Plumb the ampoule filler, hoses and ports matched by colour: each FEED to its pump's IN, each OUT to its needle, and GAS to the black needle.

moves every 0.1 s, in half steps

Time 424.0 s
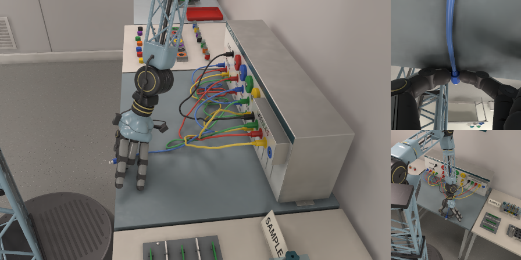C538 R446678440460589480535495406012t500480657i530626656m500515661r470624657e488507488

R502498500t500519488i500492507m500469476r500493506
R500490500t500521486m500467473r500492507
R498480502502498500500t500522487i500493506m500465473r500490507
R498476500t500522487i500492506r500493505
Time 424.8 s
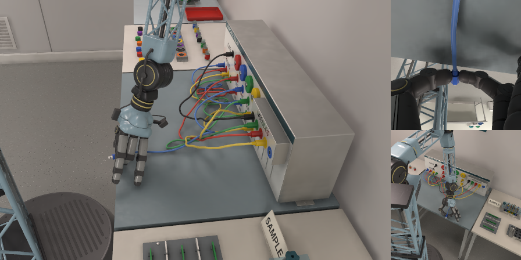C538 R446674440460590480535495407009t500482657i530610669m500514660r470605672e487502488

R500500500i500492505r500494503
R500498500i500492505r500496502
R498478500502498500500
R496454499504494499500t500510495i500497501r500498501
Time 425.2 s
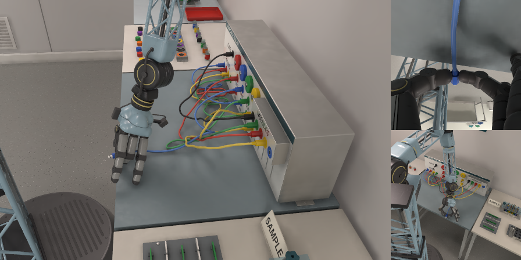C538 R446672440460590481536496407009t500482657i530601674m500514660r470600674e487500487

R493430497514478497500e489414461
R487412496526462495500m500480488e480386428
R489406494529452494500t500513493i500497501m500476484r500499500e469376402
R489408494531446492500t500516491i500496502m500473481e458376384
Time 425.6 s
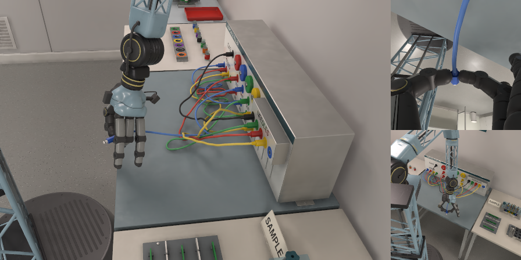C538 R444655439468594486559508419009t500482657i530599674m500514660r470598675e483478474

R493414493531444492500t500518490i500496502m500470478r500499500
R504422489531444490500t500520488i500497501m500467474r500497501
R518428486528442489500t500522486m500464471
R531442482526442487500
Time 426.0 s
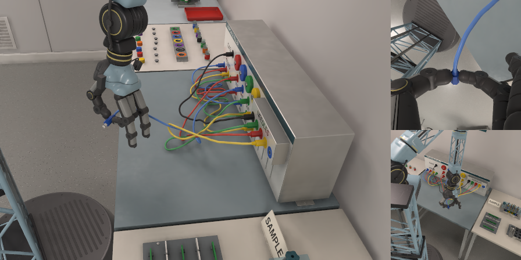C538 R446637437480598496588516456009t500482657i530594676m500514660r470596676e470454450

R545460479526442485500t500523486m500463470
R555472477523444483500
R560482474521444482500e444480399
R563490476521442480500e449496400
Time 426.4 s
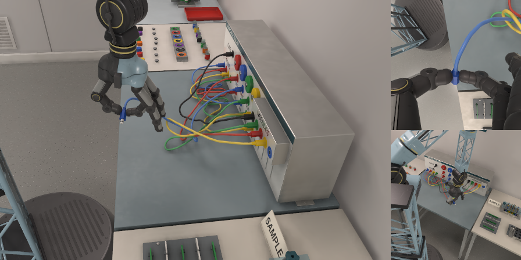C538 R457630433491599506600509499009t500482657i530594676m500514661r470595676e457446429

R567496477520436476500
R572498474517432472500
R570498471515434471500
R566498473513440469500e439528391
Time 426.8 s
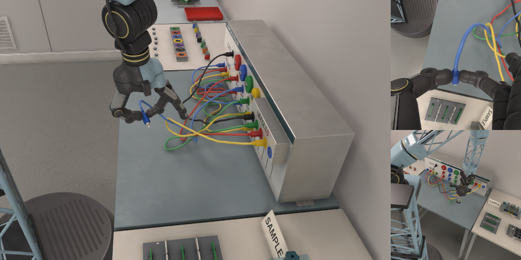C538 R471629428504599517588489546009t500482657i530594676m500514661r470595676e446448408

R567498477512440467500
R572498474510436466500
R577498467507436462500
R580498471505436460500
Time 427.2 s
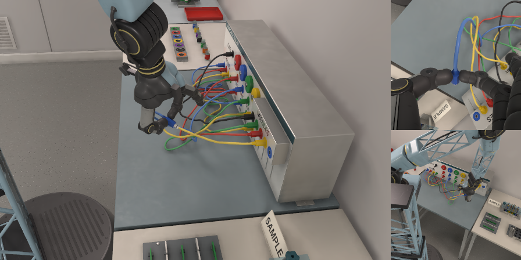C538 R487628423517595528552467579009t500483657i530594676m500514661r470595676e433456387

R586498472502438457500
R592500469500438455500
R595508464498444458500m500462468
R595520462497452460500e459618432
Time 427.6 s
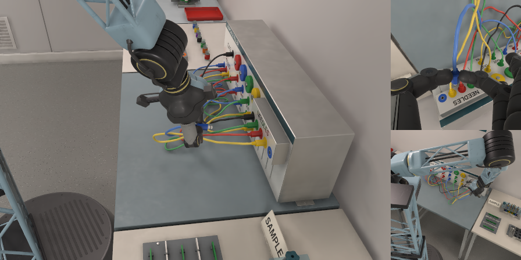C538 R507628416530587539499460592009t500482657i530594676m500514661r470595676e419476367

R593532464498462466500e488612457
R586546470500480480500e521598484
R574556474500494492500
R552552482
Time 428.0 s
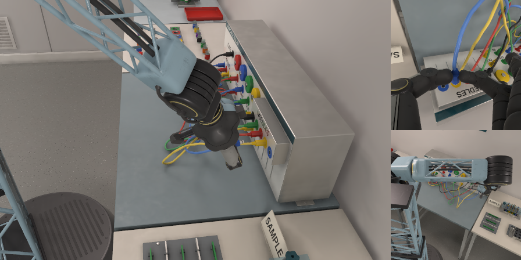C538 R525636409535582544475463589009t500482657i530594676m500514661r470595676e421497362

R530538488
R513520493
Rt500521487i500499500m500464471r500499501
Rt500518489i500495502m500468475r500495502
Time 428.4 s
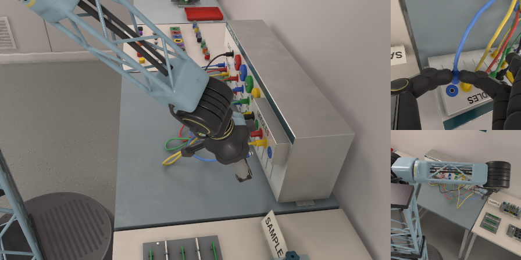C538 R530641407536582544476463589009t500482657i530594676m500514661r470595676e424503362

Rt500515492i500492503m500472480r500492503
Rt500511494m500477484r500494502
Rt500510495i500499501m500479486r500498500
R514500501499500504500i500503499r500503499
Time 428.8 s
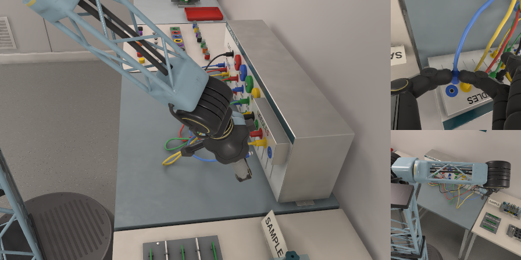C538 R530641407536582544476463590009t500482658i530588679m500514661r470588679e424503362

R535502504498496511500i500505498r500504498
R546502508498496511500t500511494i500504498m500477484r500505498
R542500508t500510495i500503499m500479486
R527498503i500502499
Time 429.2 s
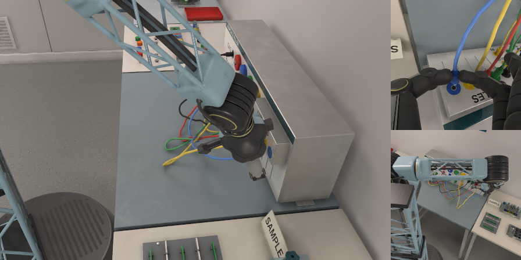C538 R538642408530585544476462590009t500482658i530593677m500514661r470593677e433503368

R516498501
R515500503
R513500506
R511498504
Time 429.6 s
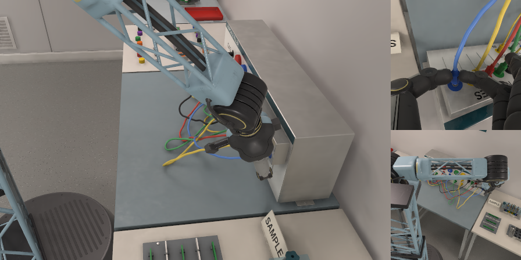C538 R541642409530585544476462590009t500482658i530594676m500514661r470594676e436504369

R513496504t500513493i500501500m500475483r500501500
R519498505t500515492m500472480
R522496506t500517490m500469476
R522496506t500520487m500467475
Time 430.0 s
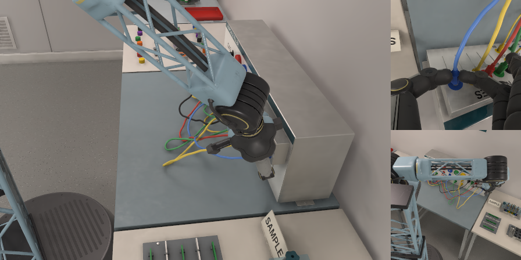C538 R542642409530585544474463589009t500482657i530595676m500514661r470594676e436505370

Rt500522486m500464472
R520496508t500523485m500463470
hold
Rr500501499
Rr500516491
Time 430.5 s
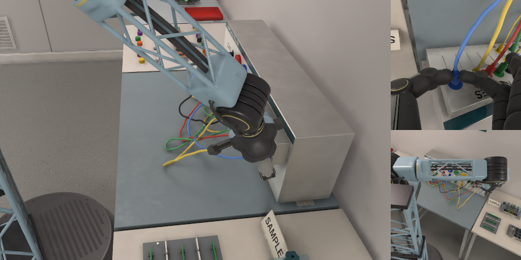C538 R542642409530584544473463589009t500482657i530595676m500514661r470594676e436506370

Rr500522487
R518496507r500522487
Rr500521485
Rr500517486
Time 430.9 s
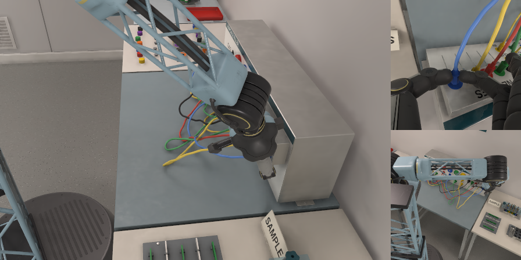C538 R543642409530585544476462589009t500482657i530595676m500514661r470618662e437505370

Rr500511491
Rr500501499
Rr500497503
hold
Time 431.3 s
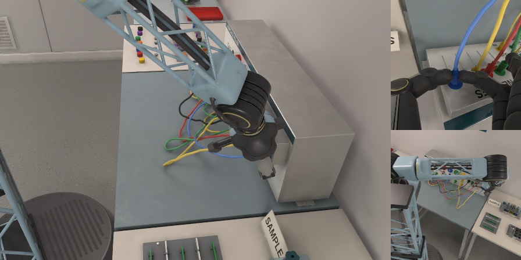C538 R543642409530585543477462590009t500482657i530595676m500514661r470627655e437505370

hold
R511498502t500517490m500472481
R507498503t500505498m500490496r500501499
R502498502t500499500m500499500
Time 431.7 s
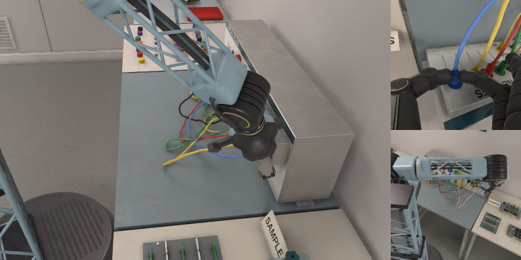C538 R542642409531585543477463590009t500482658i530595676m500514661r470625657e437505370

R498498500m500501500
R488500500t500499500
R480502500t500499499m500500499
R476506502501500494500t500498499m500501499
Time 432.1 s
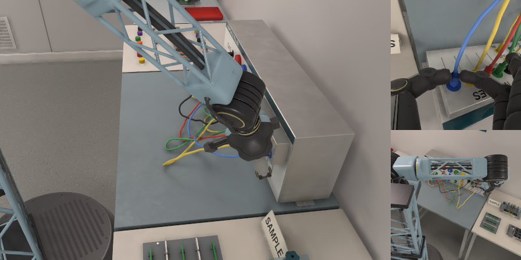C538 R540642409531585543476463590012t500480657i530595676m500516661r470625657e435504369

R483508507504500487500t500498500
R491506506i500507497m500502500
R496502501501500496500t500500501i500515492r500501499
Rt500501501i500517490
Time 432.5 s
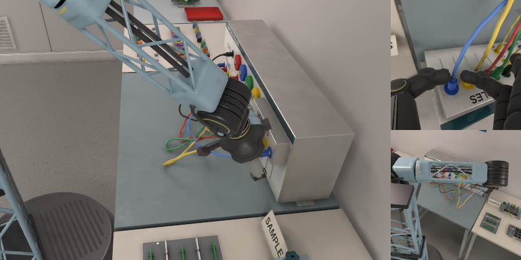C538 R538643410536582545474463589015t500479658i530604672m500517661r470625657e430507366

Rt500501500i500516490m500500499r500500499
Rt500502500i500518487m500497499
R502500500t500505500m500494500r500501499
R504500499t500505500m500495500
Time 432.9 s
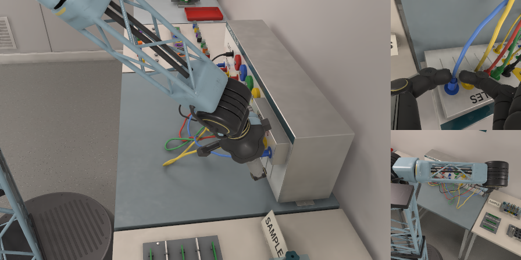C538 R538643410536582545474463589009t500482658i530623658m500514660r470621660e430507365

Rt500501500m500495500
R502498502t500498500m500495500
R502496502t500500499m500499499
R504494501t500503499i500499500m500497498r500501499
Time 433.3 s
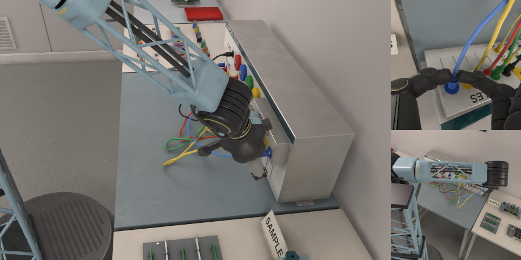C538 R539643410536582545474463589006t500482658i530624657m500511660r470622659e430507366

R507494503t500506498i500496504m500494496r500498502
R511494506t500506498i500493506m500492496r500493506
R518494509t500506497i500492506r500491507
R525492512i500492506r500491507
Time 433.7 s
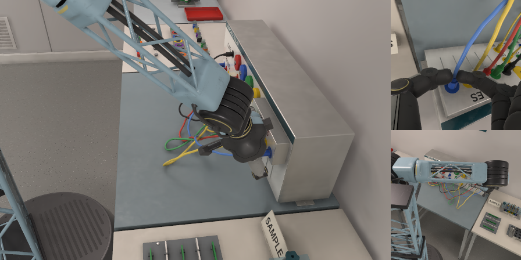C538 R540642410536582545475463589004t500483658i530616664m500510660r470615665e431507366

R531492512i500492506r500493505
R532490510i500492505r500494504
R531490512i500492505r500497502
Ri500492505r500496502
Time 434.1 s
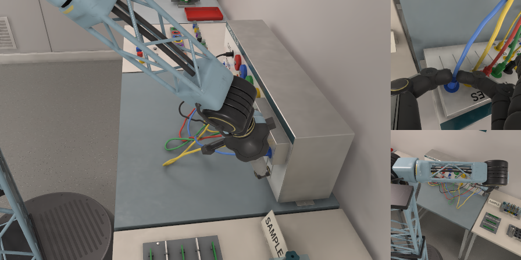C538 R541642411536582545475462589004t500482658i530607670m500510659r470609670e432507367

R518492507i500492505r500496502
R504494501i500492505r500496502
R498496498i500494503r500495503
R496498499i500497501r500494503
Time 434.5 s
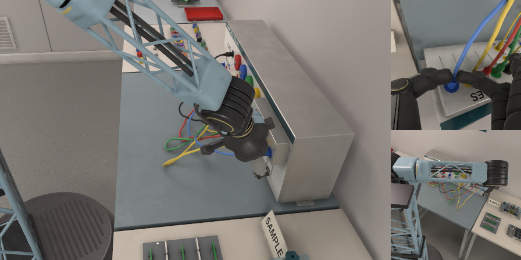C538 R540642411536582545475463589004t500482658i530598675m500510660r470603673e431507366

R496498499
Ri500498501
R498498498i500497501r500497501
hold
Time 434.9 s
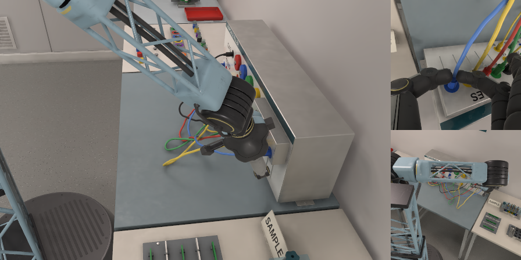C538 R540642410536582545474463589004t500483658i530596676m500510660r470597675e431507366

Rt500506497r500498501
Rt500500498i500507496m500500498r500506497
Rt500489499i500517491m500514500r500517490
R496498501t500482500i500523487m500523500
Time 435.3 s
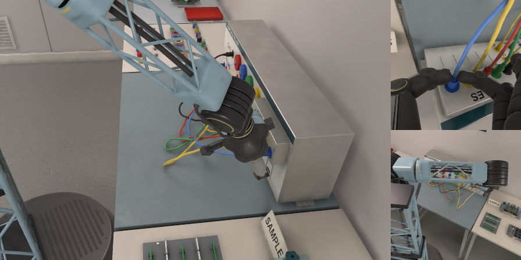C538 R540642410536582545474463589014t500478657i530606671m500516659r470606670e431507366

Rt500482501i500520487m500523501r500516489
Ri500514489m500514501r500514489
Ri500508493m500506500r500511491
hold
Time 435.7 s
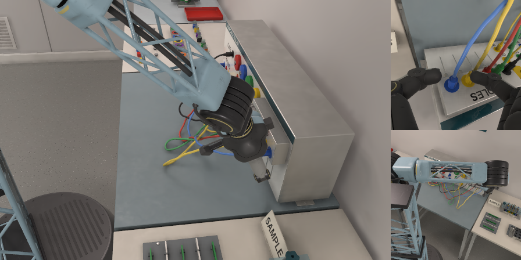C538 R540642410536582545474463589047t500464658i530623658m500534660r470622659e431507366

R500498498t500499500r500504497
R495488493i500501499r500502499
R486474488
R466458484
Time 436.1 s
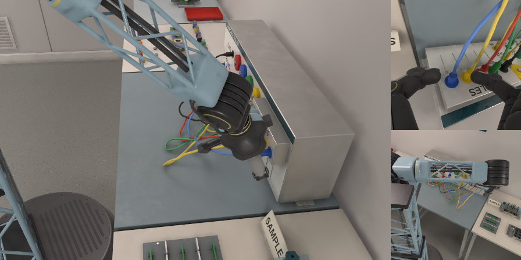C538 R537638408536582545474463589048t500463658i530624657m500535660r470625656e429504365

R446450482
R421448490495502497500
R405450504491506494500
R410452521486508488500
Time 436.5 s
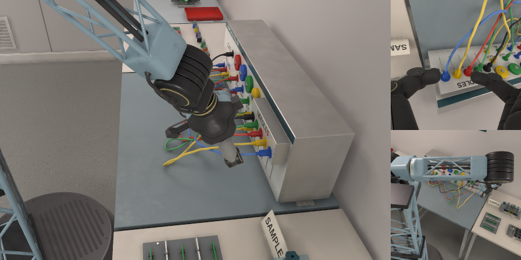C538 R520627407541583539476469592048t500463658i530624657m500535660r470625657e416488361

R427454532483510487500
R438456540483510485500
R445454545483510485500e519394559
R450454548483510485500e541396578
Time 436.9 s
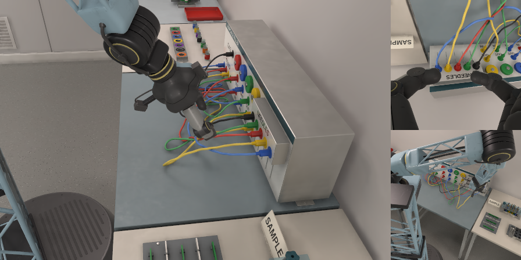C538 R507617416553581524481484597048t500463658i530624657m500535660r470625657e415465370

R453452552485508485500e544404583
R453450554485508486500e537418580
R456454549488508490500
R466466537
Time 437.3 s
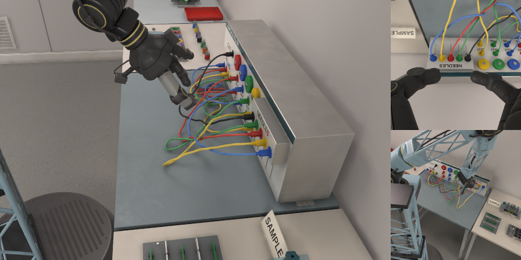C538 R497607427562578513486495599048t500463658i530624657m500535660r470625657e423447387

R480480522
R494492509
hold
hold
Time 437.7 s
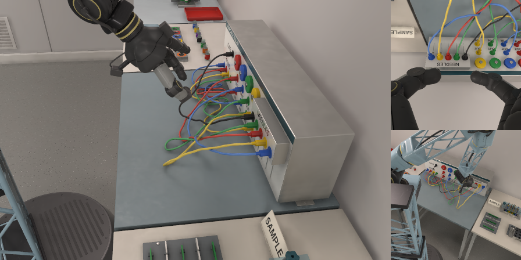C538 R495605428562578513486495599048t500463658i530624657m500535660r470625657e423443390

R500500500
hold
hold
hold
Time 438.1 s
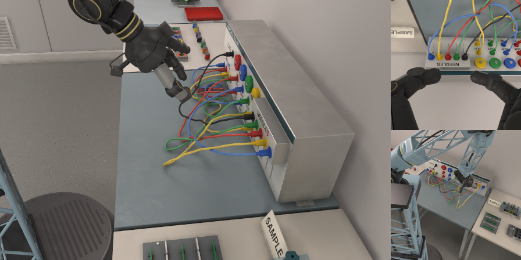C538 R495605428562578513486495599048t500463658i530624657m500535660r470625657e423443390

hold
hold
hold
hold
